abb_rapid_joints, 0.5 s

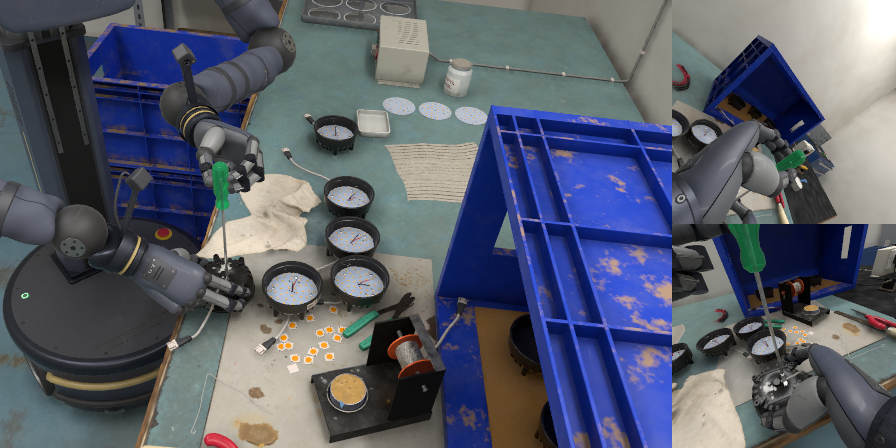R joints 59 35 -94 81 60 -10 66, 578 -24 30, -10 70 -71, 99 14 0, 77, tips 19 3 125, 24 94 126, 6 97 125, -10 42 56, -22 42 51. L joints 31 20 -63 105 -47 -58 167, 588 -19 231, 70 -71 0, -71 -70 -3, 14, tips 16 -33 124, 23 -61 124, 7 -61 123, -10 -43 55, -22 -42 51. Torso joints 699. Camera 1139 -361 743, -52 53 -67, 65 75 9
T_ROB_R: MoveAbsJ [58.8,34.6,-93.8,81.0,60.2,-10.1,65.8], vmax, fine, tool0;
T_ROB_R: g_MoveTo 77.2;
T_ROB_R: Set_thumb [18.9,3.3,124.6];
T_ROB_R: Set_index [24.0,93.9,125.7];
T_ROB_R: Set_middle [5.8,97.0,125.2];
T_ROB_R: Set_ring [-9.9,42.5,56.1];
T_ROB_R: Set_little [-22.1,41.5,51.2];
T_ROB_L: MoveAbsJ [31.4,20.5,-63.3,104.9,-47.2,-57.7,167.0], vmax, fine, tool0;
T_ROB_L: g_MoveTo 13.7;
T_ROB_L: Set_thumb [16.1,-32.6,123.9];
T_ROB_L: Set_index [23.3,-61.5,124.2];
T_ROB_L: Set_middle [6.5,-61.1,123.4];
T_ROB_L: Set_ring [-10.0,-43.2,55.4];
T_ROB_L: Set_little [-21.8,-41.6,50.7];
Set_torso [698.9];

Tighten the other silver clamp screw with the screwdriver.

T_ROB_R: MoveAbsJ [64.0,33.1,-102.4,79.1,72.5,-4.9,58.3], vmax, fine, tool0;
T_ROB_R: g_MoveTo 62.2;
T_ROB_R: Set_thumb [14.9,38.2,119.6];
T_ROB_R: Set_index [22.7,77.1,126.5];
T_ROB_R: Set_middle [5.5,79.7,124.3];
T_ROB_R: Set_ring [-10.0,42.6,55.8];
T_ROB_R: Set_little [-22.0,41.5,50.5];
T_ROB_L: MoveAbsJ [29.7,21.4,-61.2,104.8,-46.3,-53.0,166.2], vmax, fine, tool0;
T_ROB_L: g_MoveTo 0.1;
T_ROB_L: Set_thumb [17.2,-62.8,109.9];
T_ROB_L: Set_index [21.3,-49.7,120.2];
T_ROB_L: Set_middle [5.6,-50.2,118.5];
T_ROB_L: Set_ring [-10.1,-43.5,55.2];
T_ROB_L: Set_little [-21.2,-40.8,51.3];
